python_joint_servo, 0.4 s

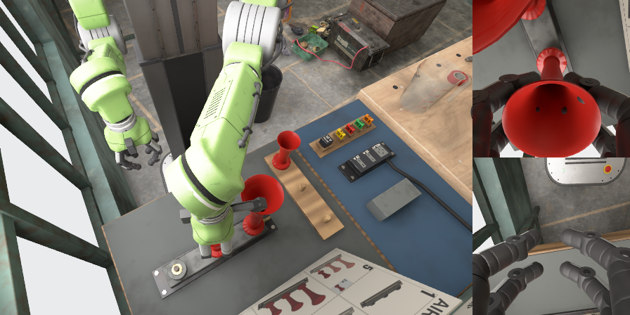R joints 0 -45 37 126 109 160 19, 260 -197 121, 0 0 -100, 0 100 0, 17, tips 18 -17 146, 18 17 146, -18 16 146, -18 -16 146. L joints -33 14 68 18 136 125 -23, 515 -90 172, 0 0 -100, 98 -22 0, 20, tips 19 19 145, 18 -18 145, -18 -18 145, -18 18 145. Torso joints 833. Base. Camera 658 -114 715, -46 20 -86, 36 93 3
right.servo_j([-0.004, -0.792, 0.639, 2.197, 1.903, 2.801, 0.337])
right.gripper.move(0.017)
right.move_thumb(0.018, -0.017, 0.146)
right.move_index(0.018, 0.017, 0.146)
right.move_middle(-0.018, 0.016, 0.146)
right.move_ring(-0.018, -0.016, 0.146)
left.servo_j([-0.583, 0.251, 1.184, 0.314, 2.382, 2.177, -0.399])
left.gripper.move(0.020)
left.move_thumb(0.019, 0.019, 0.145)
left.move_index(0.018, -0.018, 0.145)
left.move_middle(-0.018, -0.018, 0.145)
left.move_ring(-0.018, 0.018, 0.145)
torso.move(0.833)
base.move(0.000, 0.000, 0.000)

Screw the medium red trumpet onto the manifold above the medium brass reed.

right.servo_j([-0.004, -0.807, 0.665, 2.189, 1.890, 2.814, 0.325])
right.move_thumb(0.018, -0.016, 0.147)
left.servo_j([-0.586, 0.252, 1.204, 0.289, 2.379, 2.177, -1.289])
left.gripper.move(0.005)
left.move_thumb(0.018, 0.006, 0.140)
left.move_index(0.018, -0.001, 0.138)
left.move_middle(-0.018, 0.000, 0.137)
left.move_ring(-0.018, -0.001, 0.137)
torso.move(0.830)
